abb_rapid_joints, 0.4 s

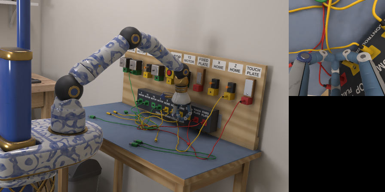R joints 9 46 -2 77 4 50 -14, 641 -93 68, 12 1 -99, 99 4 12, 1, tips 0 -11 132, 7 0 136, -6 -1 136. Torso joints 577. Base. Camera -689 -1252 582, 66 71 -23, 74 -67 7
MoveAbsJ [8.9,46.0,-1.5,77.4,3.5,49.7,-14.4], vmax, fine, tool0;
g_MoveTo 0.6;
Set_thumb [0.0,-11.3,132.5];
Set_index [7.3,-0.1,135.9];
Set_middle [-6.3,-0.7,135.9];
Set_torso [577.0];
Set_base [0.0,0.0,0.0];

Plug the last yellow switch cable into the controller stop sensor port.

MoveAbsJ [9.1,47.2,-1.5,75.5,3.5,50.4,-14.6], vmax, fine, tool0;
g_MoveTo 0.0;
Set_thumb [0.0,-8.1,129.9];
Set_index [-5.2,-3.1,127.4];
Set_middle [6.2,-3.2,127.4];
